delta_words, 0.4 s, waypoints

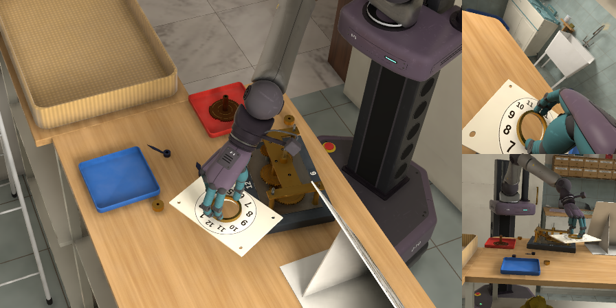R 45 1240 991, 0 100 -1, -66 -1 -75, 48, tips 15 15 124, 24 76 126, 6 80 126, -10 43 57, -22 42 51. Camera 1363, 3 74 67, 100 -4 0

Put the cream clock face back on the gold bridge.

R right 102 up 50 away 119 cw 28 close 15t503531492i499487498m500483496r500500500l500500500
